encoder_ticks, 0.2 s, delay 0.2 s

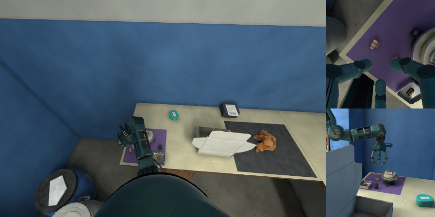R joints -13 19 82 39 -94 105, 472 163 957, -1 -1 -100, 8 -100 1, 34, tips 0 -25 152, 22 13 152, -22 13 153. Torso joints 844. Base. Camera 107 -7 1735, 64 -6 -77, -9 -100 0
1896,2270,2984,2493,982,3239,34,0,-25,152,22,13,152,-22,13,153,844,0,0,2048

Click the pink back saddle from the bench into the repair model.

1874,2295,2810,2497,1115,3158,34,0,-26,152,22,13,153,-23,13,153,844,0,0,2048
